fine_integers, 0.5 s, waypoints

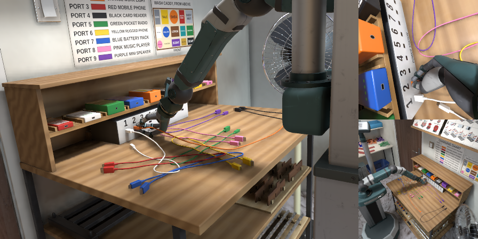R 133 793 828, -30 94 -20, 52 -1 -85, 0, tips 14 40 123, 23 51 124, 2 55 125. Base. Camera -622 10 1117, 75 61 -25, 61 -79 -8
13319,79260,82777,-16227,-7070,-1522,0,1379,3992,12326,2308,5072,12428,164,5534,12455,0,0,0

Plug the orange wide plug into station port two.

13353,79170,82689,-16236,-7068,-1494,1701,1482,2916,12356,2414,6477,12487,198,6676,12463,-18,1,2
